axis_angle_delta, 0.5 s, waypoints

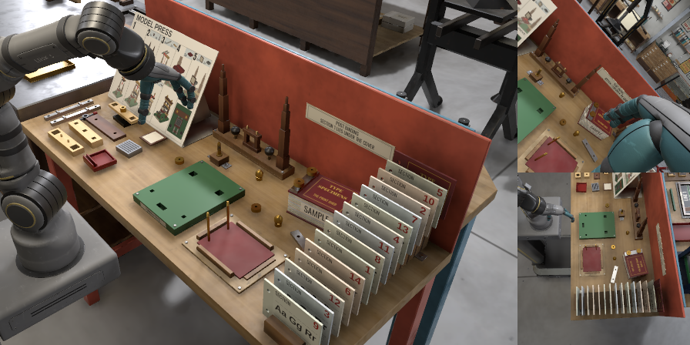R 277 -195 1269, 0 0 -100, 100 0 0, 81, tips 13 -10 103, 18 89 104, 3 90 105. Base. Camera -170 -931 1765, 55 58 -60, 74 -67 3

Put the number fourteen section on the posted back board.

position: -0.1 0.0 0.0; rotation: 0.76 -0.65 0.04 0.1
base: 3.8 2.4 1.7
